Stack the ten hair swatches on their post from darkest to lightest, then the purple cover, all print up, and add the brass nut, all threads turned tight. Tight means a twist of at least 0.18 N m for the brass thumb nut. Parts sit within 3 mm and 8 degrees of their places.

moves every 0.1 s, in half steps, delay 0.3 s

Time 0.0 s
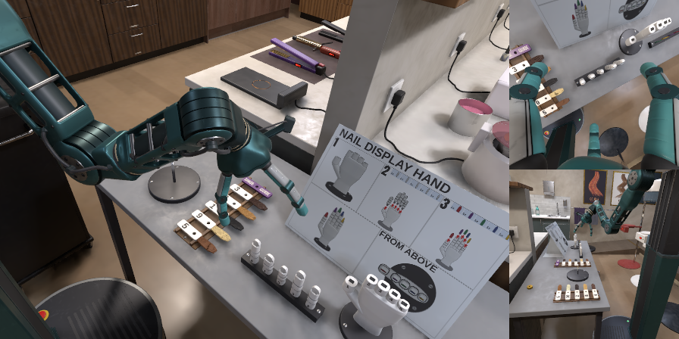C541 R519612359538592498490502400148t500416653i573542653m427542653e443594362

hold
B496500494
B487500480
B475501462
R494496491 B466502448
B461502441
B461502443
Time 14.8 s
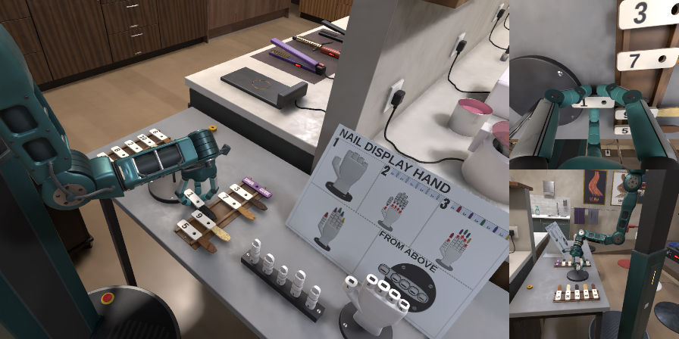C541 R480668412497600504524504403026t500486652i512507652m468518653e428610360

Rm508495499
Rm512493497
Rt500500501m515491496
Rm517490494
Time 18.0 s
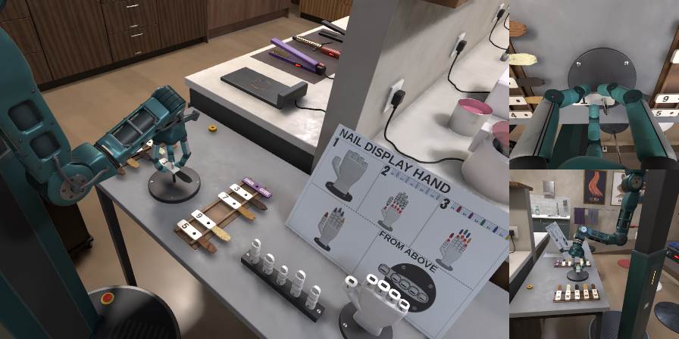C541 R459658431500600500531500405022t500485653i513508653m476514654e424610362

R503512503
hold
Rt500501499i499499500m503498498
Rt500502499i498499500m505497497
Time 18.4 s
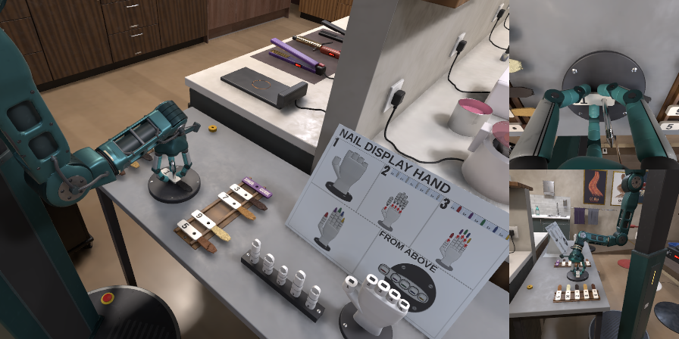C541 R459666431500600500531500405022t500485653i513508653m476514654e424610362

Rt500503498i497498499m495503499
Rt500503498m491505499
Rt500503498i497498498m488507499
Rt500501500i499499499m490506500
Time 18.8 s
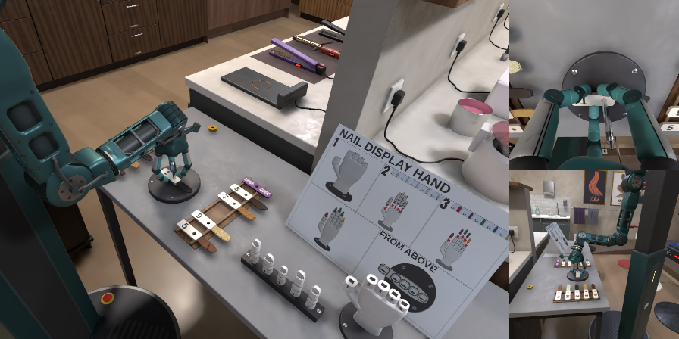C541 R459666431500600500531500405023t500486653i513507653m474515653e424610362

Rt500499501i501501500m499501500
Rt500498501i502501501m504498500
Rt500498501
hold
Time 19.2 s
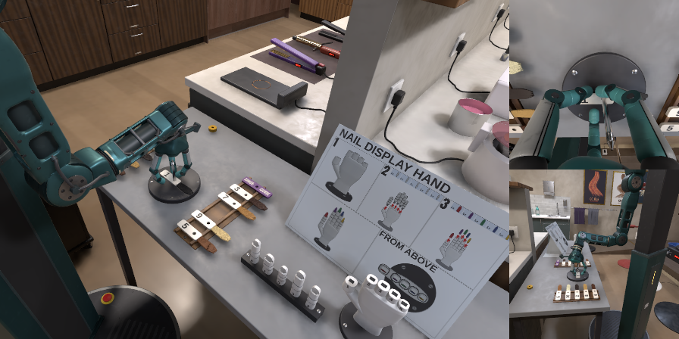C541 R459666431500600500531500405027t500488651i510506651m463521653e424610362

Rm502499500
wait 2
R500482500
R497464505
R482444518
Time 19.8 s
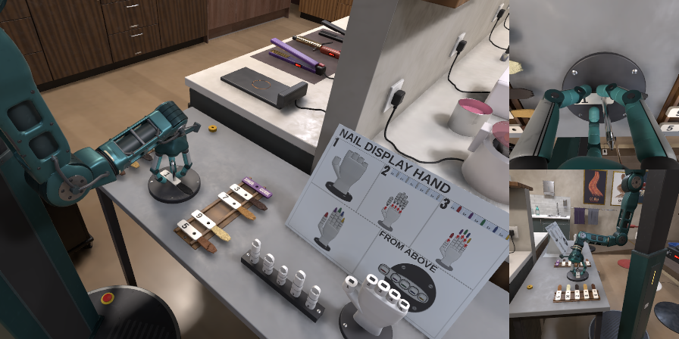C541 R459666431500600500531500405026t500486652i511507652m468519653e424610362

R462432534
R442442552
R430460566
R423476573501498502500
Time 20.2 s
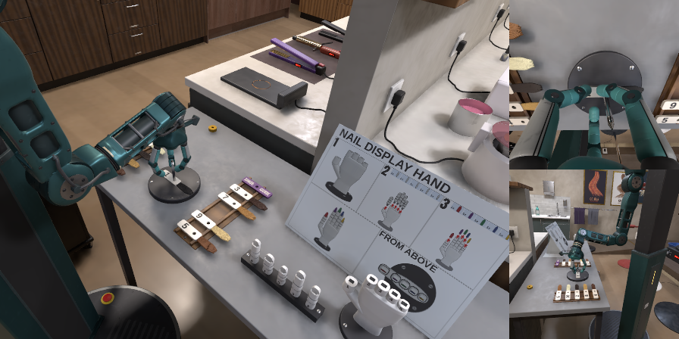C541 R458659433500600500531500405026t500486652i512507652m468518653e424610363

R420486576
R421494578500498500500
R424498576500498500500
R436498565
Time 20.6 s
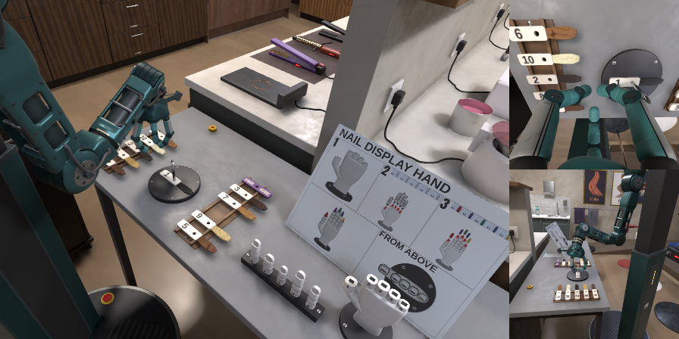C541 R443649446500600500531500405026t500486652i512507652m468518653e425609370

R450498550502498501500
R472500527
R492500507
hold
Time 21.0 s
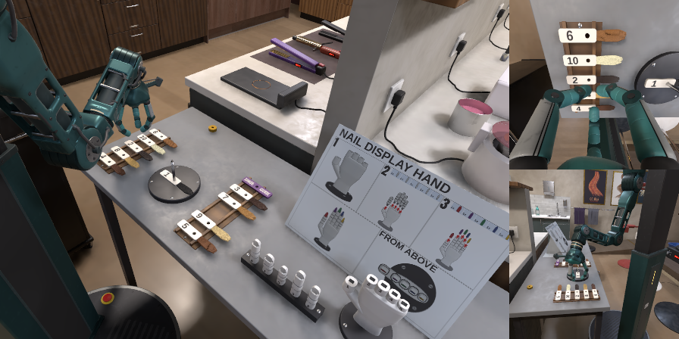C541 R427648462500600499532499405026t500486652i512507652m468518653e423606382

hold
hold
hold
R501534502
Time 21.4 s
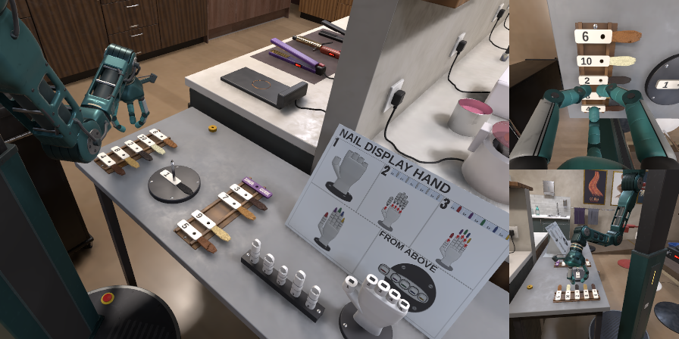C541 R423648466500600500533500406026t500486652i512507652m468518653e422605385

R503566503
R502578501
R501572502
R500554500
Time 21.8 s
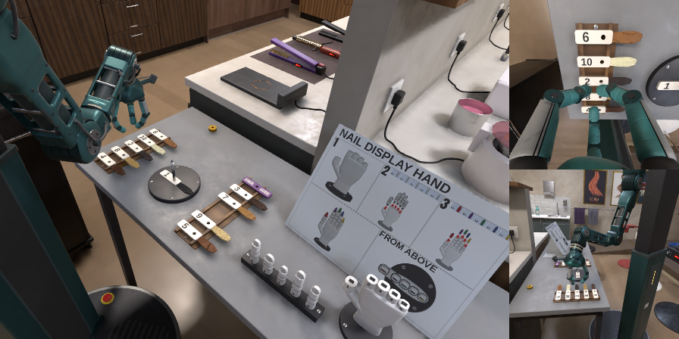C541 R423651466500600500533500406026t500486652i512507652m468518653e422605384

R500534500
R500516500
R499504498
hold
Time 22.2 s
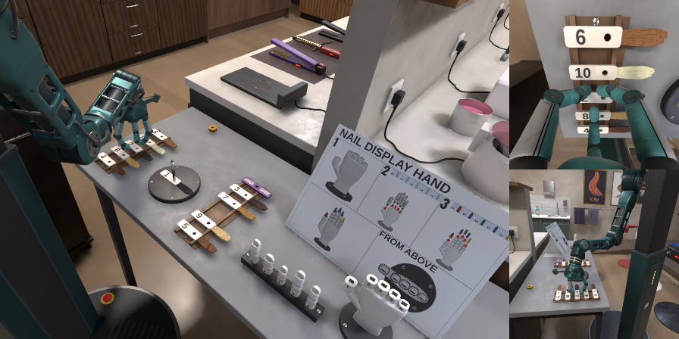C541 R423666466500600500533500406026t500486652i512507652m468518653e422606384

hold
Rm508495500
Rm510494500
hold
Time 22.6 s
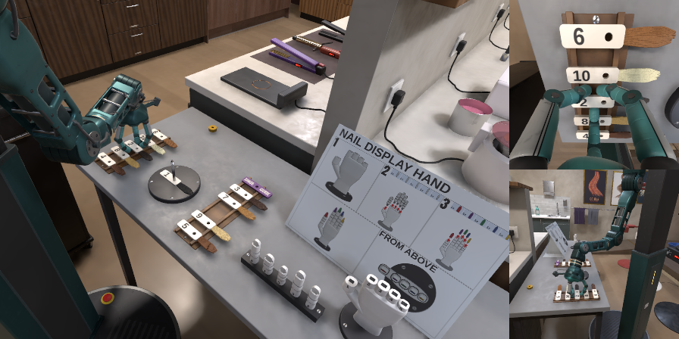C541 R423668466500600500533500406026t500486652i512507652m468518653e422606384

Rm508495499
Ri501500500m511493497
Rt500501500m515491495
Rm517490493
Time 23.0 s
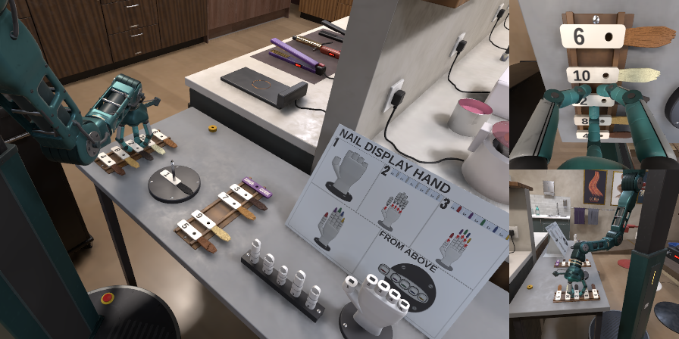C541 R423668466500600500533500406023t500486652i512507652m474515654e422606384

Rt500503500m518489492
Rt500504499i498499500
hold
hold
